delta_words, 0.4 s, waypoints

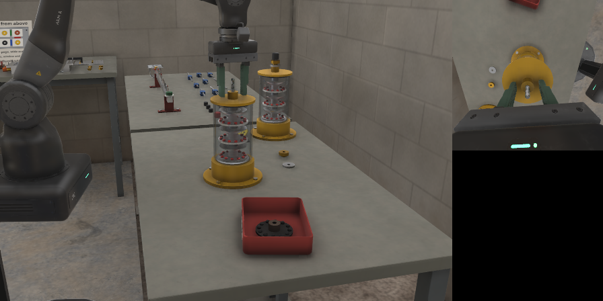R 15 245 1118, 0 100 0, -94 0 -34, 46. Base. Camera 475, 0 34 94, 100 0 0

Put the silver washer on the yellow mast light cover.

R right 3 up 54 away 1 open 6 B500500500
